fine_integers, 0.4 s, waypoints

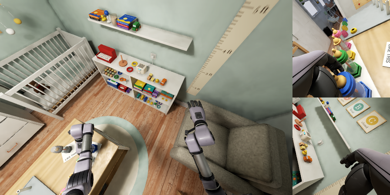R 408 -369 1163, 42 -38 -82, 89 2 45, 96, tips 15 -12 123, 26 105 124, 5 106 125, -16 106 122, -40 102 103. L 343 455 922, 1 0 -100, 97 -22 1, 61, tips 15 -8 124, 24 -85 126, 5 -85 126, -11 -40 66, -27 -38 59. Base. Camera 224 -12 1800, 48 -9 -87, -19 -98 0
40825,-36919,116294,18606,17243,703,9600,1502,-1206,12306,2592,10544,12443,500,10634,12532,-1610,10620,12174,-3972,10203,10318,34272,45512,92244,24510,19518,179,6142,1467,-835,12427,2391,-8464,12568,500,-8489,12580,-1129,-3994,6609,-2714,-3806,5918,0,0,0

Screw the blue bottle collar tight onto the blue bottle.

40796,-36938,116288,18609,17246,692,9600,1499,-1201,12307,2592,10539,12445,500,10631,12533,-1610,10615,12175,-3972,10200,10320,34255,45503,92344,23009,21294,-4,6163,1459,-845,12428,2436,-8475,12569,500,-8505,12583,-1131,-3994,6619,-2718,-3804,5877,-18,18,1
